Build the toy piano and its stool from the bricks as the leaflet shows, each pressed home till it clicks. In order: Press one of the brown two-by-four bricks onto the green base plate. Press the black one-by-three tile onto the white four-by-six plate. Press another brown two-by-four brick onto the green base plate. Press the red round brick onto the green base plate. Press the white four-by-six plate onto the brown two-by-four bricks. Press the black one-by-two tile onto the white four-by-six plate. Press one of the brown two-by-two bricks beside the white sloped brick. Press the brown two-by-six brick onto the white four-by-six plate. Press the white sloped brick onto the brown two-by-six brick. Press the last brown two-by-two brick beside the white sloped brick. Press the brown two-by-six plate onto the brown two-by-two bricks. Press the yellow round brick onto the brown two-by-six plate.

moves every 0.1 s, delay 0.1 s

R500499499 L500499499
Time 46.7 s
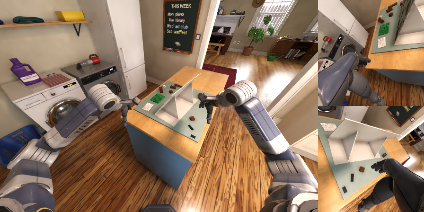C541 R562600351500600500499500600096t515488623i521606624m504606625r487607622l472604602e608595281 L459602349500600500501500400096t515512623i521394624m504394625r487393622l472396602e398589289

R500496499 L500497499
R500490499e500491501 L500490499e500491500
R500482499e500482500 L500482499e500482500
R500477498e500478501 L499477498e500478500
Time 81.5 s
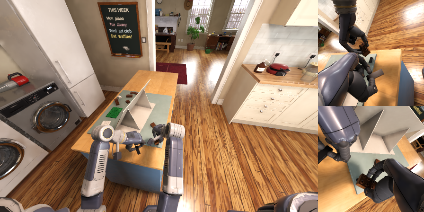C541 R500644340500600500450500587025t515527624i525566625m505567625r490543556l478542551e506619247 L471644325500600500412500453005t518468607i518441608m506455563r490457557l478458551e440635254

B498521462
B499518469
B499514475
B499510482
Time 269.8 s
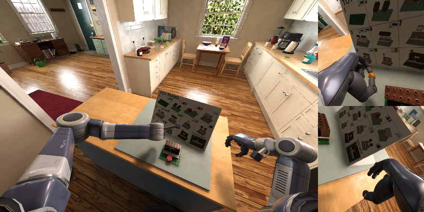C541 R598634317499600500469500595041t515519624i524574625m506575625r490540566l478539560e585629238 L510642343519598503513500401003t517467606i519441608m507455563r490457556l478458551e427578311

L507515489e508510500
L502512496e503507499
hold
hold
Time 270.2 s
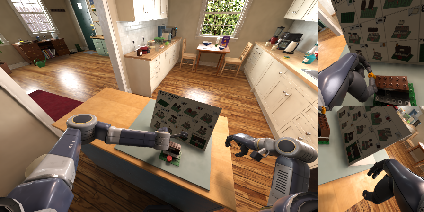C541 R598634318499600500469500595041t515519624i524574625m506575625r490540566l478539560e585629238 L514647339519598502511500401003t518467606i519441609m507455563r490457556l478458551e430580311

hold
L499500500
L499502501500500499500
L498503501
L498503500
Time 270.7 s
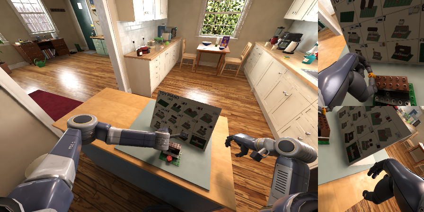C541 R598634317499600500469500595041t515519624i524574625m506575625r490540566l478539560e585629238 L514647339520598502511500401003t518467606i519441609m507455563r490457556l478458551e429581311

L499502499
L499502499
hold
hold
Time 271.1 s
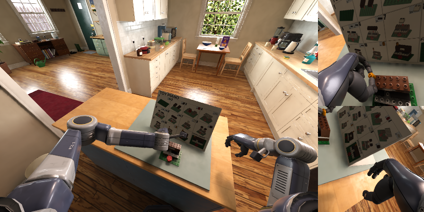C541 R598634318499600500469500595041t515519624i524574625m506575625r490540566l478539560e585629238 L514648339520598502511500401003t518467606i519441608m507455563r490457556l478458551e429582311

L499503499
L499505499
L499506499
L499506499
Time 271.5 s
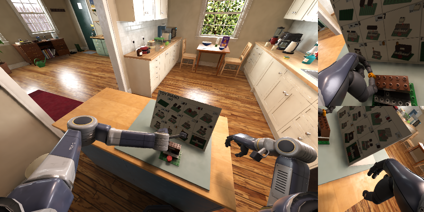C541 R598634318499600500469500595041t515519624i524574625m506575625r490540566l478539560e585629238 L514649340520598503511500401004t518467606i520441608m507455563r490457556l478458551e429582310

L499507499
L499508499
hold
hold
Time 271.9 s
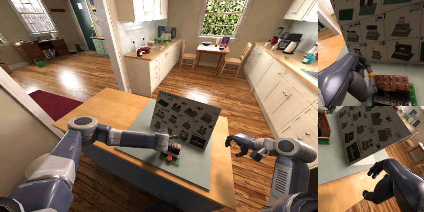C541 R598634318499600500469500595041t515519624i524574625m506575625r490540566l478539560e586629238 L514650340521598503511501401004t518467606i520441608m507455563r490457556l478458551e429583311

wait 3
L499506498
Lt502493497i501508496
Lt500499500i500501500
Lt500501500i500499500
Lt500503501i500498500
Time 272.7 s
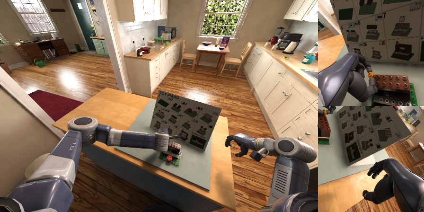C541 R598634318499600500469500595041t515519624i524574625m506575625r490540566l478539560e586629238 L514650340520598503511500401004t518467606i520441608m507455563r490457556l478458551e429583310

Lt500505501i500497500
Lt499508502i499492500m500501502r500501502l500501502
Lt499510503i498492500m500501506r500503503
Lt499511503i498494500m500502507r500502507l500502505
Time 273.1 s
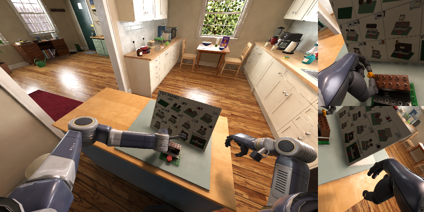C541 R598634318499600500469500595041t515519624i524574625m506575625r490540566l478539560e586629238 L514651340520598502511500401010t518470605i519435608m507456564r490457557l478459552e429583310

Lt498510502m500501507r500500505l500501503
Lm500500506r500500503
L499496497i499500500r500500502l501500502
L498485497r500500502e499490503
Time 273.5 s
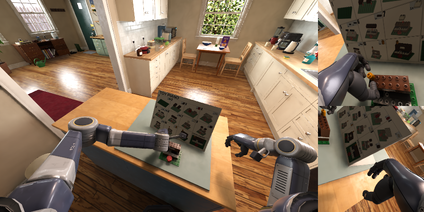C541 R598634317499600500469500595041t515519624i524574625m506575625r490540566l478539560e585629238 L514651339520598502511500401020t517479606i518431608m507457573r490459562l478460556e429583310

L494474497t499506500i499492500r500500502e493484503
L485469493t500503500i499492500r500500502l500500502e483484499
L476468489t500501500e474484495
L468469486r500501501e467483491
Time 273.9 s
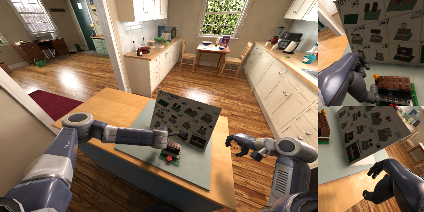C541 R598634317499600500469500595041t515519624i524574625m506575625r490540566l478539560e585629238 L509639337520598503511500401029t516484607i516424608m507457574r490459565l479461558e422576310

L464470485r500501501l500500501e466480488
L463470484
L467473485
L474479488
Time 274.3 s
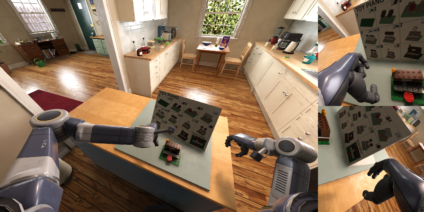C541 R598634317499600500469500595041t515519624i524574625m506575625r490540566l478539560e586629238 L494626331520598503511501401028t516483607i516423608m507457574r490460566l478461559e407568303

L483486492
L492493496
L498498499
hold
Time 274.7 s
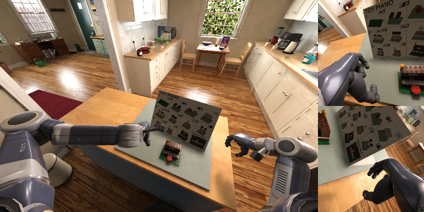C541 R598634318499600500469500595041t515519624i524574625m506575625r490540566l478539560e586629238 L488621329520598503511500401028t516483607i516423608m507457574r490460566l478461559e402566300

hold
hold
hold
hold
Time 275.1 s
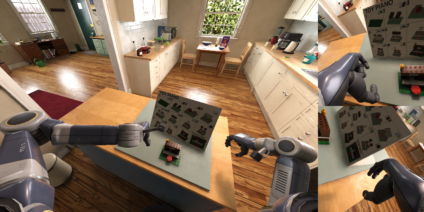C541 R598634318499600500469500595041t515519624i524574625m506575625r490540566l478539560e586628238 L488621329520598502511500401028t516483607i516423608m507457574r490460566l478461559e402566300

hold
hold
hold
hold
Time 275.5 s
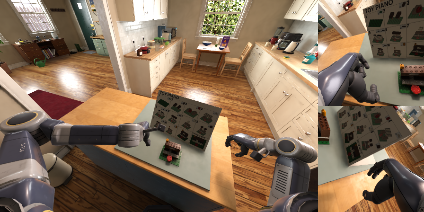C541 R598634318499600500469500595041t515519624i524574625m506575625r490540566l478539560e586629238 L488621329520598502511500401028t516483607i516423608m507457574r490460566l478461559e402566300

hold
hold
hold
hold
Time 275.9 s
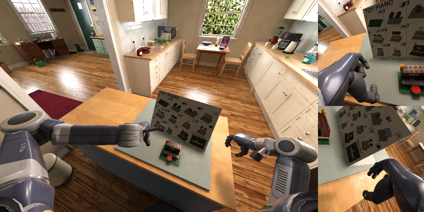C541 R598634318499600500469500595041t515519624i524574625m506575625r490540566l478539560e586629238 L488621329520598502511500401028t516483607i516423608m507457574r490460566l478461559e402566300

done
